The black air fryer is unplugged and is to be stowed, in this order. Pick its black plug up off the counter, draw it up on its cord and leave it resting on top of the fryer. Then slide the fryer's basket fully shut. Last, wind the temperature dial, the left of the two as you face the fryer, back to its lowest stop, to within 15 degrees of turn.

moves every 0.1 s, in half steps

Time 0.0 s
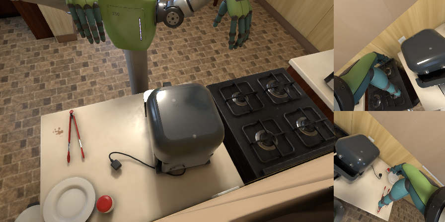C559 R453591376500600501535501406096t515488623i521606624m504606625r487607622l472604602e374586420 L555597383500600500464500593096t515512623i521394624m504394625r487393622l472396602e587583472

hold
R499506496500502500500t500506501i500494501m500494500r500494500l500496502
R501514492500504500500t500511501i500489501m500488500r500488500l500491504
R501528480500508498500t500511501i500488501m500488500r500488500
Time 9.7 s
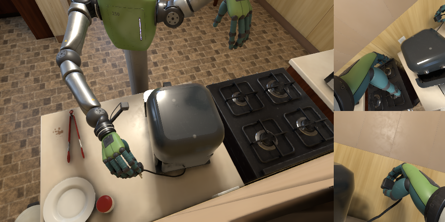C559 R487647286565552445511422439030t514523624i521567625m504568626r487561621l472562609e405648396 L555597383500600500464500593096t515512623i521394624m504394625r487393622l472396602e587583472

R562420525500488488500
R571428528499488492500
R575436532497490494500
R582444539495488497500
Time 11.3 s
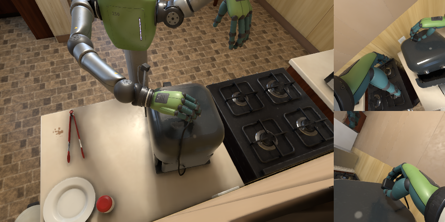C559 R529631329574567496563429470030t512522624i521567625m504568626r487561622l472562609e423630398 L555597383500600500464500593096t515512623i521394624m504394625r487393622l472396602e587583472

R497508535502476512500
R497504525501484510500
R499500518501490506500
hold
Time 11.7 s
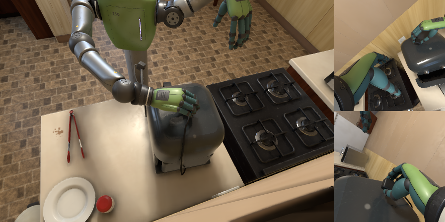C559 R528632333570572504570433477030t512522624i521567625m504568626r487561622l472562609e425628398 L555597383500600500464500593096t515512623i521394624m504394625r487393622l472396602e587583472

Rt507529491
hold
hold
R501500508504498501500
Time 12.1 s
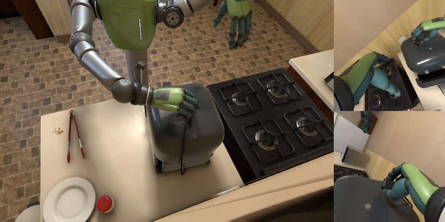C559 R528632333570572505571433477030t513522624i521567625m504568626r487561621l472562609e425628398 L555597383500600500464500593096t515512623i521394624m504394625r487393622l472396602e587583472

R498500514510498501500
R497500519514498500500
R497500521516496500500
R497502519514496500500
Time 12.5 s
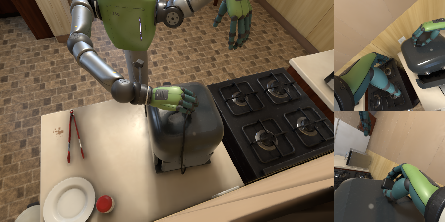C559 R527633337569571514571436472030t513522624i521567625m504568626r487561621l472562609e423628398 L555597383500600500464500593096t515512623i521394624m504394625r487393622l472396602e587583472

R498502516512498500500
R499500510508498499500
Rt508529491r500499500
hold
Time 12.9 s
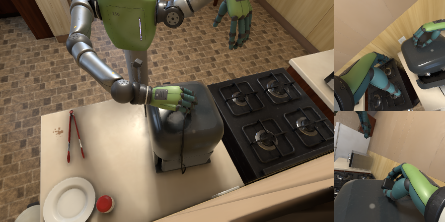C559 R526633339569570518571436471030t513522624i521567625m504568626r487561622l472562609e422629398 L555597383500600500464500593096t515512623i521394624m504394625r487393622l472396602e587583472

R501500504
hold
hold
R503498495500502502500
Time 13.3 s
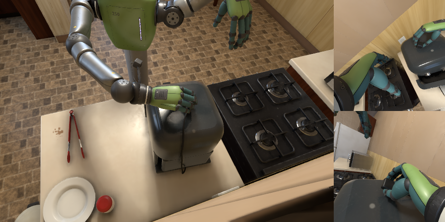C559 R526633339569570518572436471030t514522624i521567625m504568626r487561622l472562609e422629398 L555597383500600500464500593096t515512623i521394624m504394625r487393622l472396602e587583472

R503498490498504502500
R504498487496504503500
R504500485496504501500
R504500485496504501500
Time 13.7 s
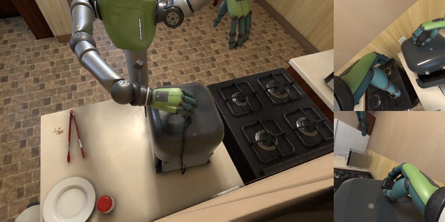C559 R527633335569571514572436471030t514522624i521567625m504568626r487561622l472562609e426628398 L555597383500600500464500593096t515512623i521394624m504394625r487393622l472396602e587583472

R504500485496504503500
R504500485496504503500
R506500485496504503500
R503502481496506503500
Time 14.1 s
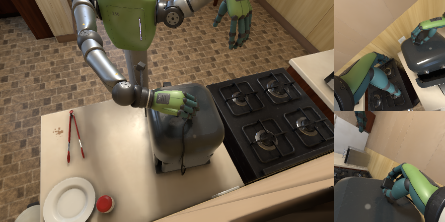C559 R528633332568573511572437472030t516522624i521567625m504567626r487560622l472562609e433626401 L555597383500600500464500593096t515512623i521394624m504394625r487393622l472396602e587583472

R502502486496504501500
R499502490
hold
R500502498500502502500
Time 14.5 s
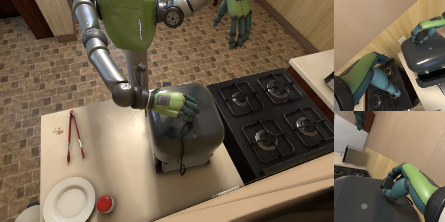C559 R528633330568573509572436472030t516522624i521567625m504567626r487560621l472562609e437626402 L555597383500600500464500593096t515512623i521394624m504394625r487393622l472396602e587583472

hold
hold
hold
Rt503525493i499486496m500491497
R500498500t501511498i500494499m500496499
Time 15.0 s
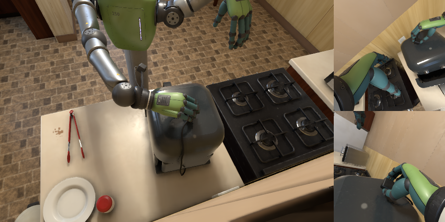C559 R528633330567573509572437472030t516522624i521567626m504567626r487560621l472562609e437626402 L555597383500600500464500593096t515512623i521394624m504394625r487393622l472396602e587583472

Rt500499500i500501500m500501500
Rr500501500l500501500
Rt501499500i500502500m500501500r500502500l500503500
Rt501499500i500502500m500501500r500503500l500504500
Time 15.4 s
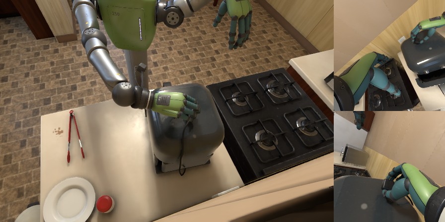C559 R528633330567573509572437472036t515519625i521569626m504570627r487562622l472564609e437626402 L555597383500600500464500593096t515512623i521394624m504394625r487393622l472396602e587583472

Rt502497500i500505500m500504500r500506500l500506500
Rt501493500i500509500m500510499r500512500l500514500
Rt501488499i500513500m500516498r500520499l499519500
Rt499491500i500511500m500512499r501518500l500516500
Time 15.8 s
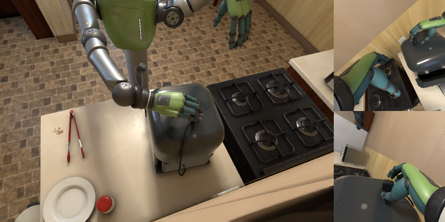C559 R528633330567573509572437471058t516509624i521581626m504584625r487579621l472582610e437626402 L555597383500600500464500593096t515512623i521394624m504394625r487393622l472396602e587583472

Rt499496500m500505500
Rt499500500l501503500
Rt500501500m500499500
R498498500t500501500
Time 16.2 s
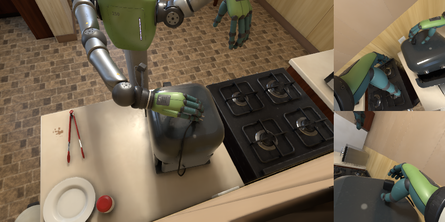C559 R528633330567573509572437471063t515508624i521585626m504586625r488586622l472588610e437626402 L555597383500600500464500593096t515512623i521394624m504394625r487393622l472396602e587583472

hold
R498498500
R498496500
R498496500
